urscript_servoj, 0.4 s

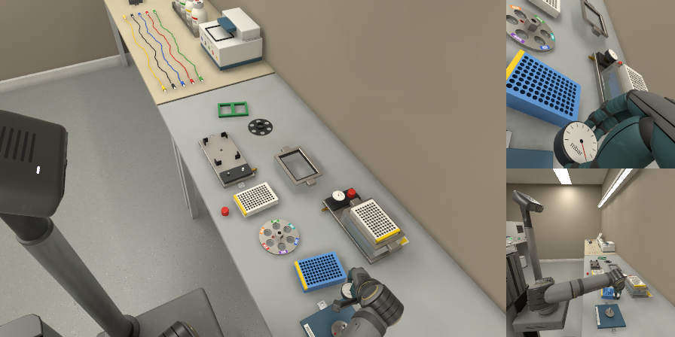R joints -105 -63 -88 95 -40 60 -41, 508 -42 941, 0 0 -100, 58 82 0, 36, tips 12 13 104, 18 64 105, 3 61 105. Torso joints 475. Base. Camera 109 -251 1820, 30 59 -75, 90 -44 1
servoj([-1.8413, -1.1029, -1.5391, 1.6510, -0.6997, 1.0407, -0.7093])
rq_move(141)
set_thumb([0.012, 0.013, 0.104])
set_index([0.018, 0.064, 0.105])
set_middle([0.003, 0.061, 0.105])
set_torso([0.475])
set_base([0.000, 0.000, 0.0000])

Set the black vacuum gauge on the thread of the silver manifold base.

servoj([-1.8412, -1.1018, -1.5386, 1.6518, -0.6997, 1.0405, -0.7083])
rq_move(187)
set_thumb([0.014, 0.026, 0.102])
set_index([0.017, 0.054, 0.104])
set_middle([0.003, 0.058, 0.104])
set_base([-0.002, 0.071, 0.0000])
